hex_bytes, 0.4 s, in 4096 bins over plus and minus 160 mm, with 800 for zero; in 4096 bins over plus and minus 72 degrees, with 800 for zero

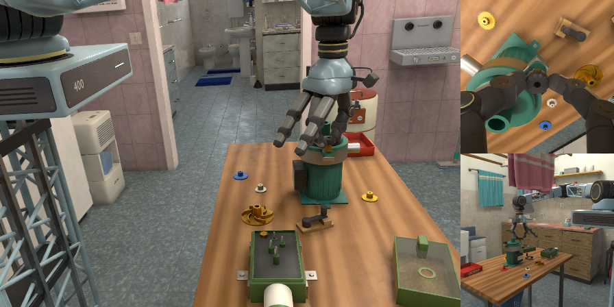R 202 297 756, -1 100 0, -80 0 -60, 22, tips 0 -24 175, 30 125 156, 0 22 179, -30 126 156. Base. Camera 488, -3 39 92, 100 7 0

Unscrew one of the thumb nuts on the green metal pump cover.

80B7FD7B88067FF5EAF4480080080080080080080076B7C6800800800800800800
